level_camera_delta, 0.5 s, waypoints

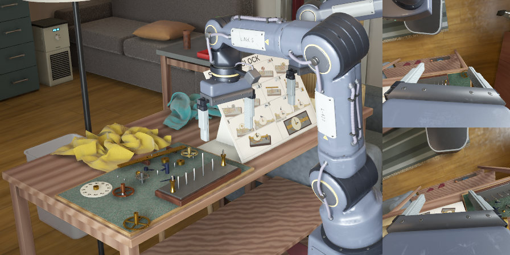R 300 583 1652, 0 100 0, -85 0 -53, 110. L 61 545 1337, 0 100 0, -85 0 -53, 110. Base. Camera 1632, -1 37 93, 100 4 0

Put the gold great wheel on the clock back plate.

R496502503500500500500 L495502503500500500500 B573523379
